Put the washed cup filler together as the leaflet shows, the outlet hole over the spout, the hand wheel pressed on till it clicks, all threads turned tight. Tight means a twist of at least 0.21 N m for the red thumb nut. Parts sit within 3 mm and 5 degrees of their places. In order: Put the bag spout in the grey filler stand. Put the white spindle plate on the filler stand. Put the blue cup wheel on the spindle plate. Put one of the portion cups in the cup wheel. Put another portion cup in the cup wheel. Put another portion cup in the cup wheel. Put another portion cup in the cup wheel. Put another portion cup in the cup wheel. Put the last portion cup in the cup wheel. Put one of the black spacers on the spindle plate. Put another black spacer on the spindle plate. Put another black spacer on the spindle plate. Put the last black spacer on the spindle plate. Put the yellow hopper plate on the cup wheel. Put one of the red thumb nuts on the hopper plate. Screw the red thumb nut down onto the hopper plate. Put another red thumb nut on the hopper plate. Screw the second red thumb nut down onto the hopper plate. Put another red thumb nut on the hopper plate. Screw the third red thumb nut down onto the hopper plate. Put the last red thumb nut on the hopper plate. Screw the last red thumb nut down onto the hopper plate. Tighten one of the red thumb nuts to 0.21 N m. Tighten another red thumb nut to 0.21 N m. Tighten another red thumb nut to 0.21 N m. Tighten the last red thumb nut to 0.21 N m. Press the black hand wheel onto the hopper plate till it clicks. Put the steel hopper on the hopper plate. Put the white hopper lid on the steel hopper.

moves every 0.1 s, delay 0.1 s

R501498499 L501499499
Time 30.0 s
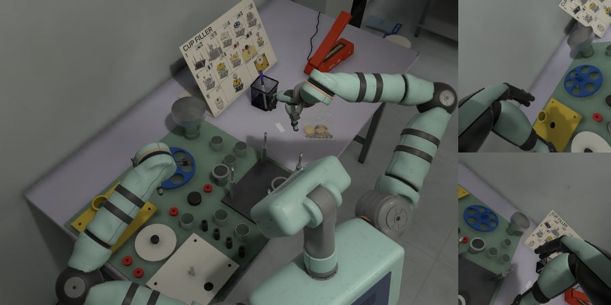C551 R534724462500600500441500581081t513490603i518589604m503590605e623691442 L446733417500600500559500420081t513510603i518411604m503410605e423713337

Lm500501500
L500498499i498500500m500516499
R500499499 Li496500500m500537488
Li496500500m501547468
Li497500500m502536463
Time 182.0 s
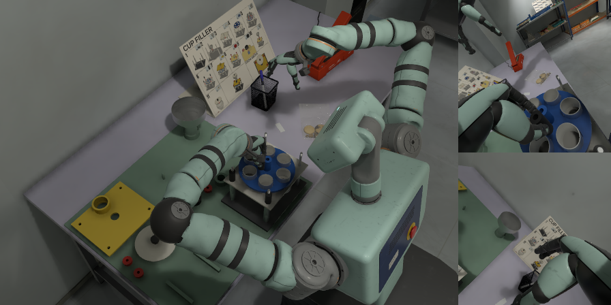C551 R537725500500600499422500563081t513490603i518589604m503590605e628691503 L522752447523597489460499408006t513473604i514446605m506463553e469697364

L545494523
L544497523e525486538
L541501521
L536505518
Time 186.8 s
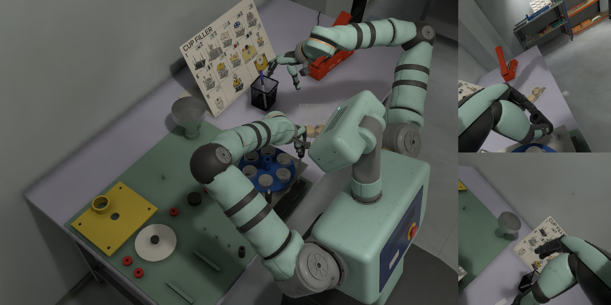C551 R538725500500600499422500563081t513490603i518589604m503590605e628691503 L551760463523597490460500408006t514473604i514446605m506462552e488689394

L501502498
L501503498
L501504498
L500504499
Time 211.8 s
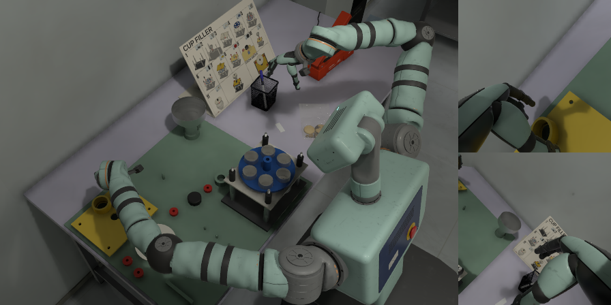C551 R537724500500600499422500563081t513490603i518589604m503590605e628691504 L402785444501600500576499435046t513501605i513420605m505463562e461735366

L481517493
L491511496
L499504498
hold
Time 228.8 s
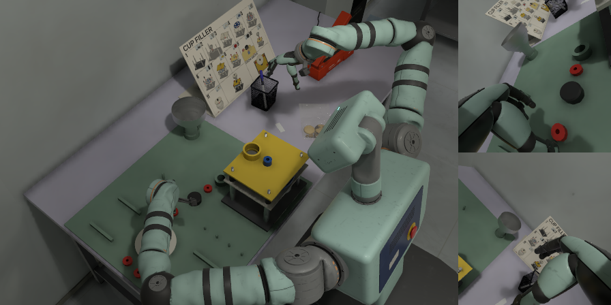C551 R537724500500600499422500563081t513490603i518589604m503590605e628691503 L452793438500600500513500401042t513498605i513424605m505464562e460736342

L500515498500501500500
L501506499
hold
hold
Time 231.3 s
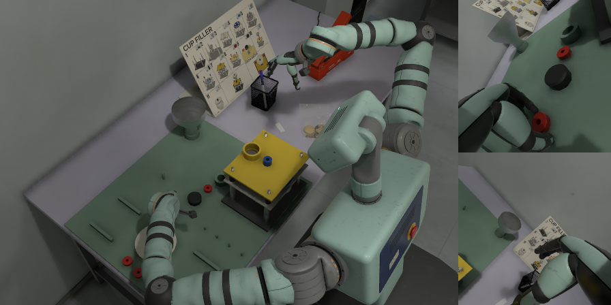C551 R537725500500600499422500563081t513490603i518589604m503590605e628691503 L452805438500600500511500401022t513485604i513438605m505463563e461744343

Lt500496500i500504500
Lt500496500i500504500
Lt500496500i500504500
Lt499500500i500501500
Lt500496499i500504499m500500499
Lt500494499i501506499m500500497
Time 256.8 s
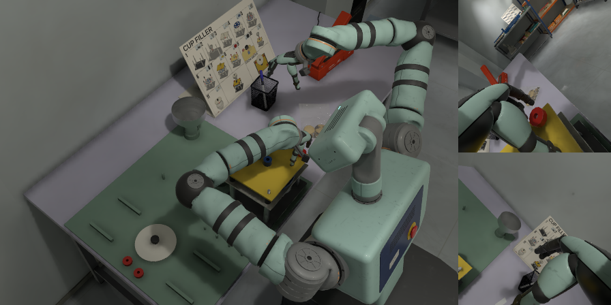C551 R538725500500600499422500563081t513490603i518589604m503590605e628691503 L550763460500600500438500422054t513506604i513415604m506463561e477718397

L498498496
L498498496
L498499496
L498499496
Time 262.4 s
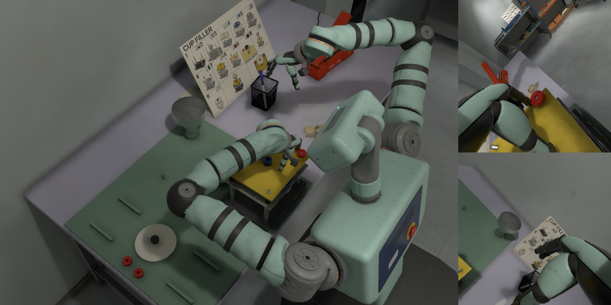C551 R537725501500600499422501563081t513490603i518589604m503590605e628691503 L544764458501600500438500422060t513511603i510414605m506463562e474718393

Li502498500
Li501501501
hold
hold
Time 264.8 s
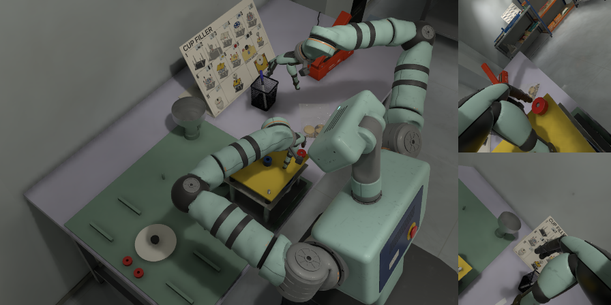C551 R537725500500600499422500563081t513490603i518589604m503590605e628691503 L546764460500600500438500422062t513511603i513410603m506463562e475718394

L507499480
L508499478
L500499479499500500500
L483499481i500502501
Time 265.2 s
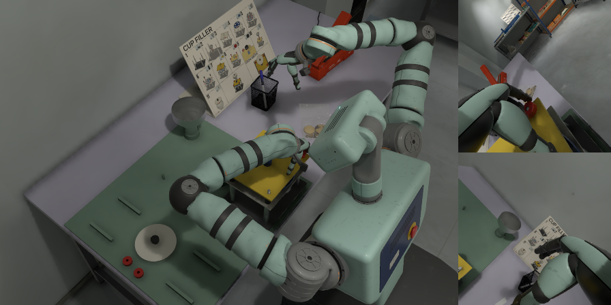C551 R538725500500600499422500563081t513490603i518589604m503590605e628691503 L548764453500600501438500422062t513511603i513409603m506463562e474716392

L477499491
L485499504
L491499516i497503501
L491500523i496499499
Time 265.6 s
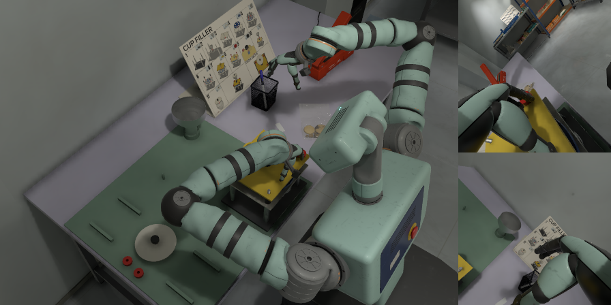C551 R538724500500600500422500563081t513490603i518589604m503590605e628691503 L542764449500600500437500422060t513511603i517413605m506463562e470717386

L501500523i496494498
L519499519i496490496
L524498512i497490496
L515498504i500492497
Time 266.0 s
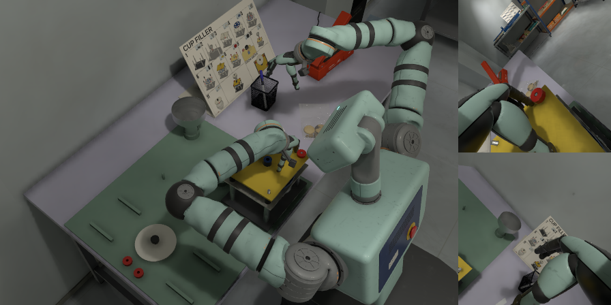C551 R537725500500600499422501563081t513490603i518589604m503590605e628691503 L543764458500600499438499422059t513511603i511415605m506463562e473718392

L505498499i501498500
Li502502501
hold
hold
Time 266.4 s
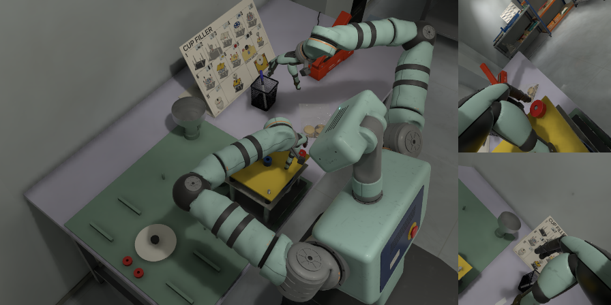C551 R538724500500600499422500563081t513490603i518589604m503590605e628691503 L547764459500600500438499422062t513511603i512409603m506463562e475717395

L500489499t500497501i500503501
L499479497t500492502i500507501
L492475493t500489501i500512500
L483476488t500488501
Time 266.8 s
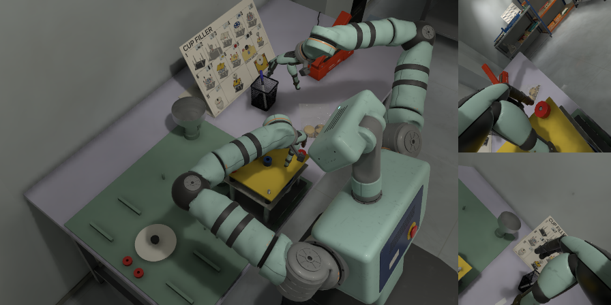C551 R538725500500600499422500563081t513490603i518589604m503590605e628691503 L546760459500600500438500422055t513508604i512417606m506463562e475714394

L472483481500497499500t500490500
L463490474500495500500t500490499i500506499
L457497471500493500500t500491500i500505500
L456503470500491500500t500497500i500506500
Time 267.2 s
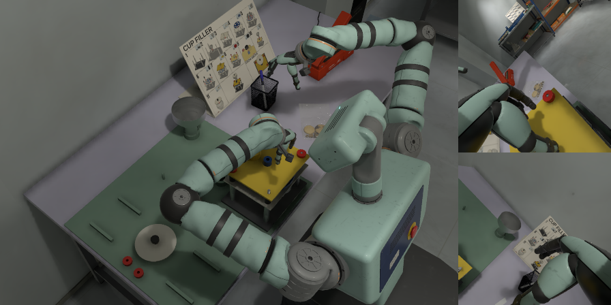C551 R537725500500600499422500563081t513490603i518589604m503590605e628691503 L535753452500600500441500419037t513495605i513428605m506463562e469711381

L456507470499491500500t500497500i500503500
L456509471499491500500t500499500i500503500
L457511471499491501500t500494499i501507499m500500499
L457513471499490501500t500501500i500501500m500500501
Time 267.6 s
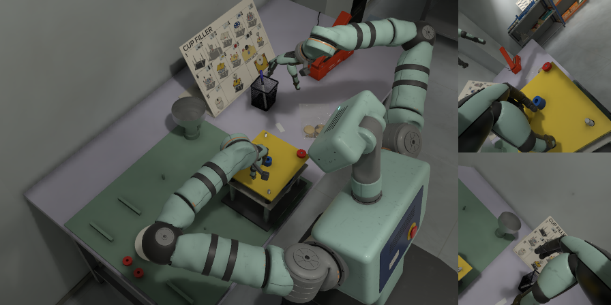C551 R538725500500600499422500562081t513490603i518589604m503590605e628691503 L515756439501600501452501412028t513489605i513433605m506463562e462715358

L457514471499490500500t500499500i500498500
L457515472499491500500t500501500
L458515472500491501500
L458516472500490501500
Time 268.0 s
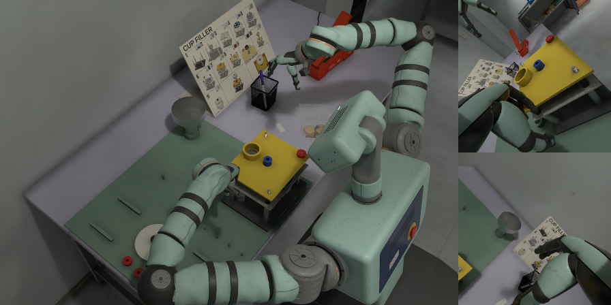C551 R537724500500600499422500562081t513490603i518589604m503590605e628691503 L496762427501600500466501406027t513488604i513434605m506463563e462718337

L459517472499490500500
L459517473499491500500
L459518473500491501500
L459518473500490501500
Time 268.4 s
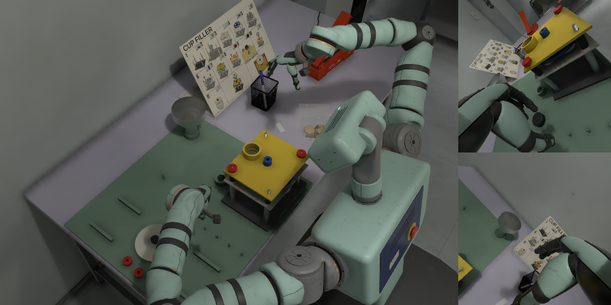C551 R537724500500600499422500563081t513490603i518589604m503590605e628691503 L477770415501600500479501402027t513488604i513434605m506463563e467720320

L460519473499490500500
L460520473499491500500
L460520474500491501500
L461520474500490501500e504501494
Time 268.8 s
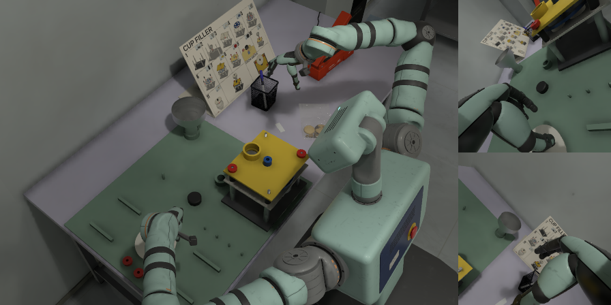C551 R537724500500600499422500563081t513490603i518589604m503590605e628691503 L458779404501600500494500400027t513488604i513434605m506463563e472720311

L461522474500491501500e502502496
L462523475500492501500
L465523477500493501500
L470522480500496501500
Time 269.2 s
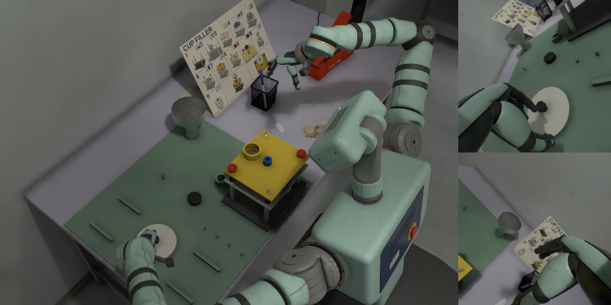C551 R537724500500600499422500563081t513490603i518589604m503590605e628690503 L441789393501600501507501400027t513488604i513434605m506463563e473722308

L479519486
L488514492
L495507496
hold
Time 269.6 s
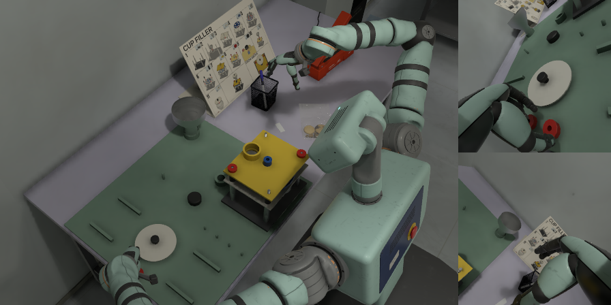C551 R537724500500600499422500563081t513490603i518589604m503590605e628690503 L430798386501600501511501401027t513488604i513434605m506463563e472726309

hold
hold
hold
hold
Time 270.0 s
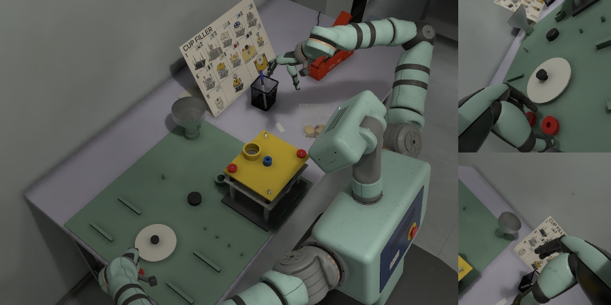C551 R537724500500600499422500563081t513490603i518589604m503590605e628690503 L430799386500600501511501401027t513488604i513434605m506463563e472727309

L502498501
L502497501
hold
L501498500
hold
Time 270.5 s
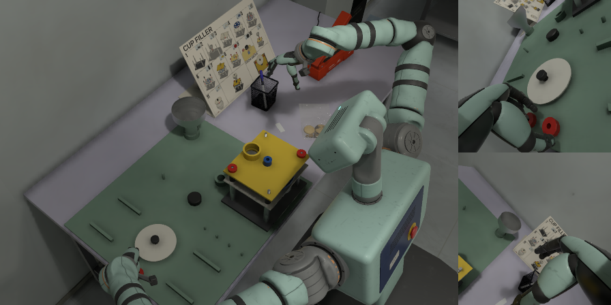C551 R537724500500600499422500563081t513490603i518589604m503590605e628690503 L430799386500600501511501401027t513488604i513434605m506463563e472727309

hold
L501502500499499500500
L501506499
L501509499
L501510499
L501508499
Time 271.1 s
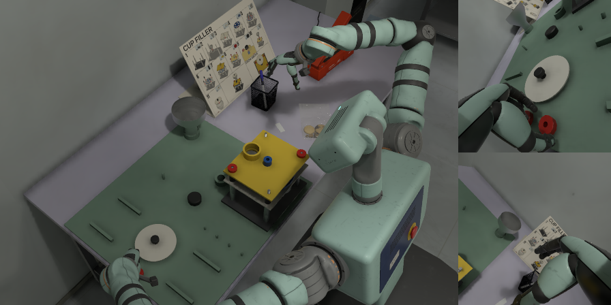C551 R537724500500600499422500563081t513490603i518589604m503590605e628690503 L430802386500600500512500401027t513488604i513434605m506463563e471728310

L502506500
L502503500
L501500500
hold
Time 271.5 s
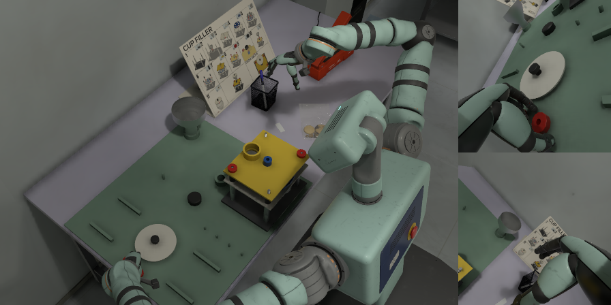C551 R537724500500600499422500563081t513490603i518589604m503590605e628690503 L430805386500600500512500401027t513488604i513434605m506463563e471730310

hold
Lt500497500i500502500
Lt500495500i500505500
Lt500495500
Lt500496500i500504500
Lt500496500i500504500
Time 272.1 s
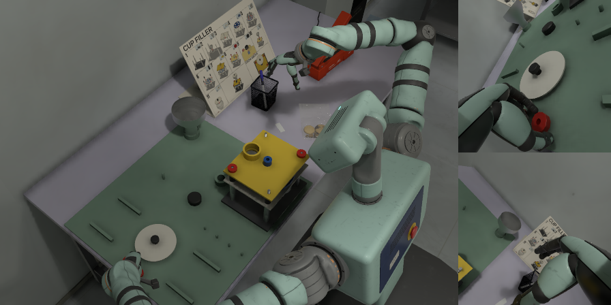C551 R537724500500600499422500563081t513490603i518589604m503590605e628690503 L430805386500600500512500401022t513484604i513437605m506463563e471730311

Lt500496500i500504500
Lt500496500i500504500
Lt500496500i500504500
Lt500499500i500501500
Lt500495499i501505499m500500498
L501497500t500494499i501506499m500500497
L502492500t500492498i501508498
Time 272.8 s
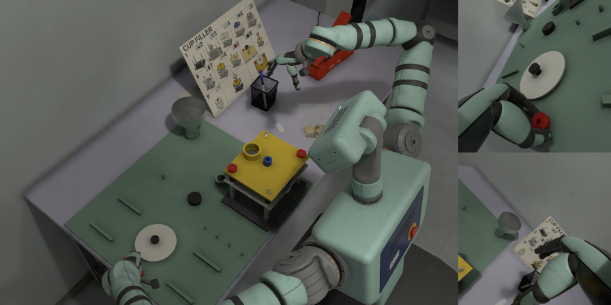C551 R537724500500600499422500563081t513490603i518589604m503590605e628690503 L430805386500600500512500401015t513480605i513442605m506463562e471730311

L505485502m500500497
L515479506500501500500t500496499i500504499m500500497
L525476510500503500500
L532474514500508500500t500495499m500500498
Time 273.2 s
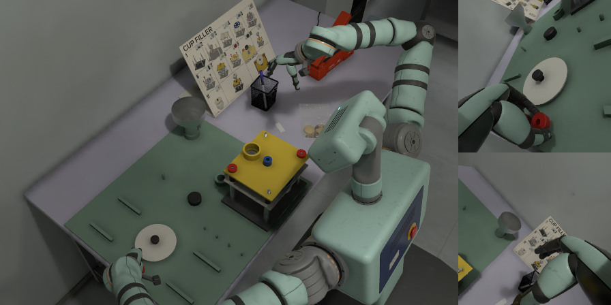C551 R537724500500600499422500563081t513490603i518589604m503590605e628690503 L433800387500600500511500401014t513479604i513443605m506463558e472727309

L537474516500514500500t501494499i501505499
L539475518500517499500t501493499i501506499m500500498
L538476518500518499500t501492499i501507499m500500498
L538477517500519499500t501491498i501508498m500500498
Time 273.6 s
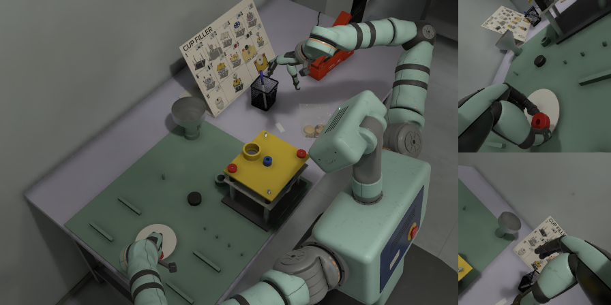C551 R537724500500600499422500563081t513490603i518589604m503590605e628690503 L448789394499600500493500400014t513479604i513442605m506463556e473722308

L539477517500519499500i501510498m500500498e495497511
L540478517500519499500m500499498
L540479518500519499500t501491498
L540479518500519499500
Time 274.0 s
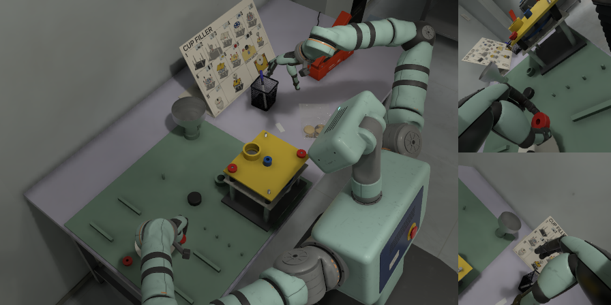C551 R537725500500600499422500563081t513490603i518589604m503590605e628691503 L465780401500600499466499406013t513479604i513443605m506463554e472720311

L540480518500519500500
L540481518500518500500
L540481518500518499500
L540481517500519499500
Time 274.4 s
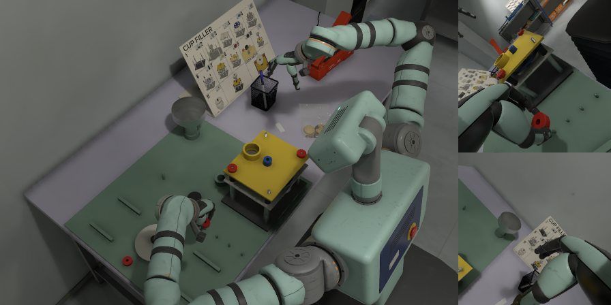C551 R537724500500600499422500563081t513490603i518589604m503590605e628691503 L482772409499600499441499419014t513479604i513443605m506462553e467721320

L540482517500519499500e488500534
L540482518500518499500t500494499i500507499e489499538
L541483518501518499500t500493498i500507498e491499541
L541485518501518499500t500496499i500505499m500500501
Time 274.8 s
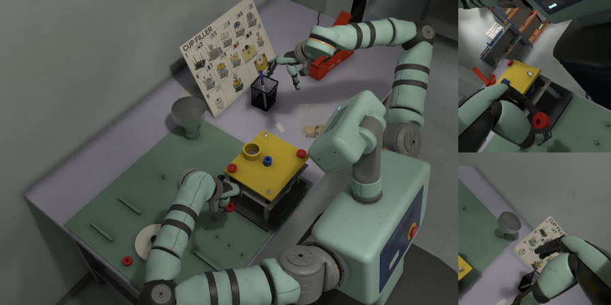C551 R537724500500600499422500563081t513490603i518589604m503590605e628690503 L499764417499600499421499439014t513479604i513443605m506462553e462721335

L541485518500517500500t500494499i501506499
L540488517500513500500t500493499i501507499m500501501
L536491515501508499500t500495499i501504499m500501501
L526497511t500495499i501505498m500501502
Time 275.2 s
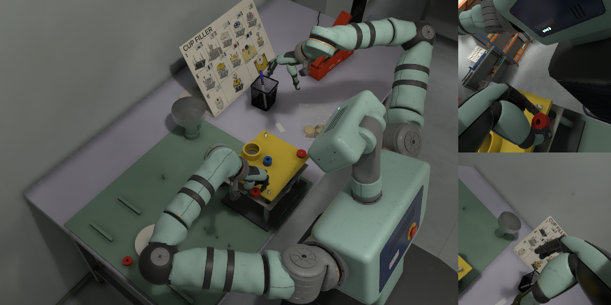C551 R537725500500600499422500563081t513490603i518589604m503590605e628691503 L517759425499600499408499460014t513479604i512443606m506462554e461720355

L516502506t500494499i501506498
L508502502500500500500
Lt500495499i500504499
hold
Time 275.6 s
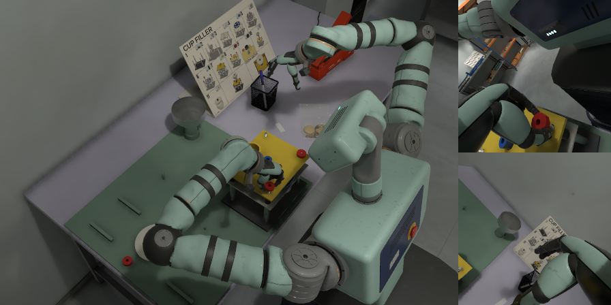C551 R538725500500600499422500563081t513490603i518589604m503590605e628691503 L525759429499600499407499463014t513479604i513443605m506463556e462720363

Lm500500501
hold
hold
L500499498
hold
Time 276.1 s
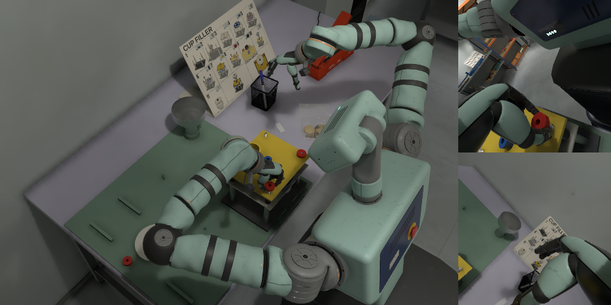C551 R537725500500600499422500563081t513490603i518589604m503590605e628691503 L525759429500600499407499463014t513479604i512442605m506463557e462720363

L500499498
hold
hold
hold
L500500499
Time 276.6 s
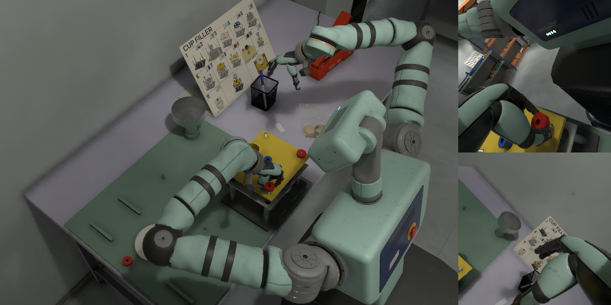C551 R537725500500600499422500563081t513490603i518589604m503590605e628691503 L525759428500600499407499463014t513479604i512442605m506463557e462720363

L500501499501500499500
L500502499
L500504498
L500505498
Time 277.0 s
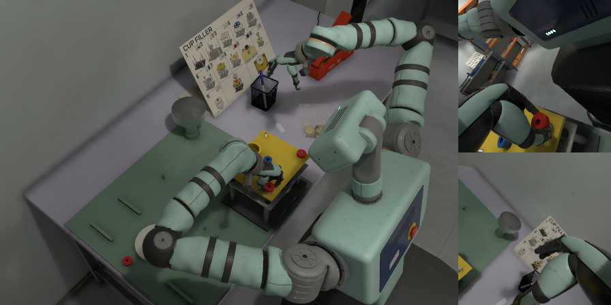C551 R537725500500600499422500563081t513490603i518589604m503590605e628691503 L525760428501600500407501463014t513479604i512442605m506463557e461721362

L500504499
L501504499
L501504499
hold
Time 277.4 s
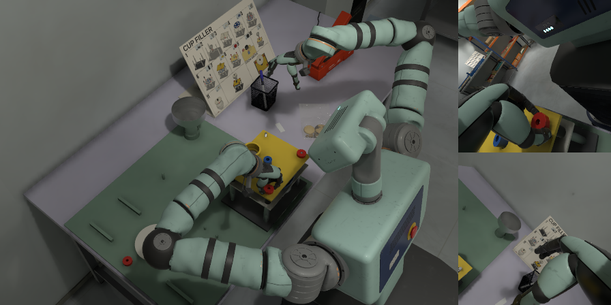C551 R537725500500600499422500563081t513490603i518589604m503590605e628691503 L525763428501600500407501463014t513479604i512442605m506463557e461723362

hold
L502500501t500497500
L503500502t500499500i500501500
L502499501t499500500i500499500
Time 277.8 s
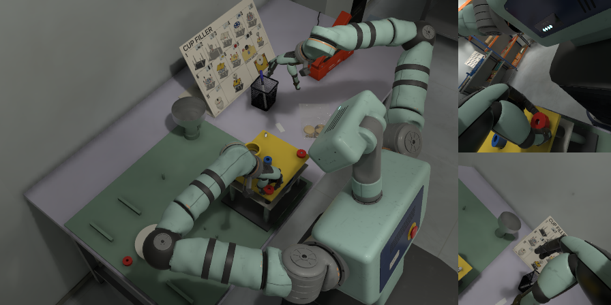C551 R537724500500600499422500563081t513490603i518589604m503590605e628691503 L525763428500600500407500463014t513480604i512443605m506463557e461723363

L500499500t500500499i500497500
L499499499t500501499i500497500
L498499498i500497500
L497499498t499506500i500494500m500500501
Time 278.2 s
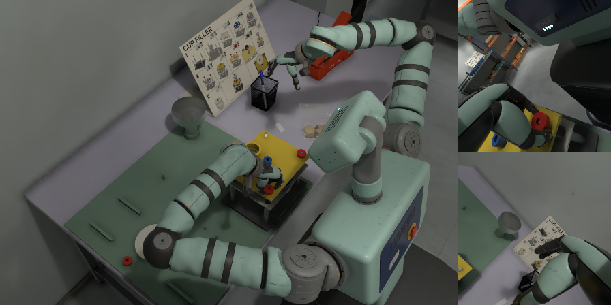C551 R537725500500600499422500563081t513490603i518589604m503590605e628691503 L525763429500600500407500463017t514481604i512441605m506463557e461723363

L497499498t499511500i500489500m500500503
L497498498500500501500t499515500i500485500m500500504
L497498498t500518500i500482500m500500504
L498499498t500518499i500483499
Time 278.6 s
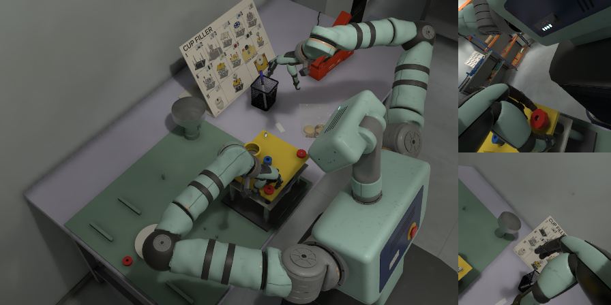C551 R537725500500600499422500563081t513490603i518589604m503590605e628691503 L523763428500600500407500463032t513491604i512430605m506463559e461723362

L498499497t500514499i500487499
L498499497i501493499
L498499498m499500501
L497499498
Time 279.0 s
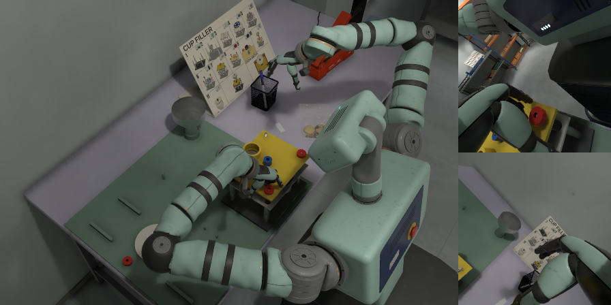C551 R537725500500600499422500563081t513490603i518589604m503590605e628691503 L522763428500600500407500463060t513510603i512411604m506463562e461723360

L497498498
L498498498
L498499498
L497499497
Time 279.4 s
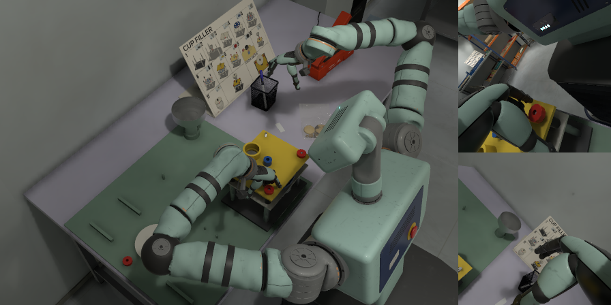C551 R537725500500600499422500563081t513490603i518589604m503590605e628691503 L521763427500600500407500463061t512510603i513411604m505463562e461723359

L497499497
L494499494
L492499491
L493499487
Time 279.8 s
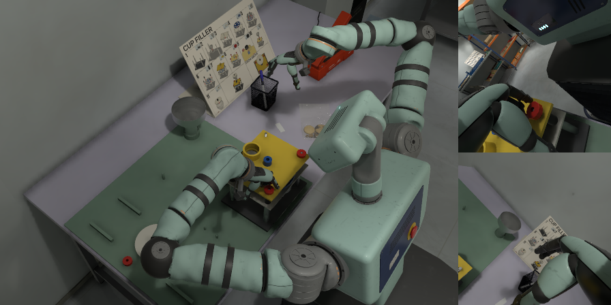C551 R537725500500600499422500563081t513490603i518589604m503590605e628691503 L519763426500600500407500463061t512510603i513411604m505463562e460724357

L493499484
L484499486i500504501
L476499492i499505502
L483499504i498506502
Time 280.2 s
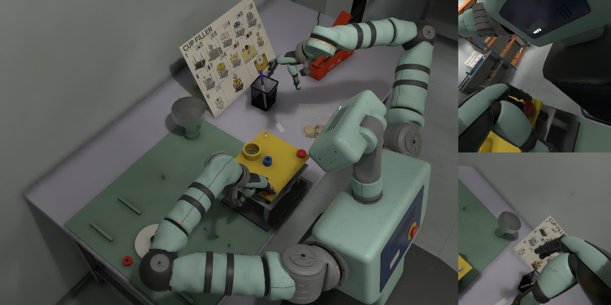C551 R538724500500600499422500563081t513490603i518589604m503590605e628691503 L514763421500600500407500463063t513510603i515407602m505463562e460724349

L496499515i497505502
L503499520i497503501e500498521
L508499519i496497499
L518498513i496493498
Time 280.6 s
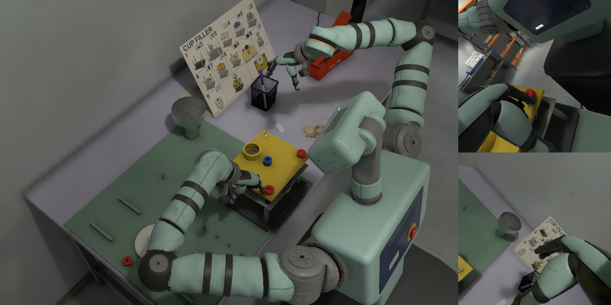C551 R537725500500600499422500563081t513490603i518589604m503590605e628691503 L510763425500600500407500464057t513510603i514419606m505463562e460724352

L527498506i497489496
L520498494i500488496
L506499484i502490497
L498499480i502497500
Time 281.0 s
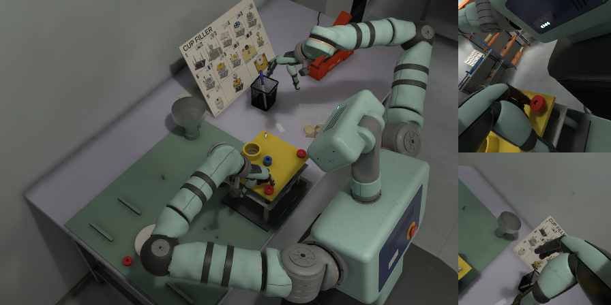C551 R538725500500600499422500563081t513490603i518589604m503590605e628691503 L518763427499600500407499463061t513510603i510411603m505463562e460723356

L494499482i502502501
L484500487i502504502
L476499493i501506503
L484499504i499507503
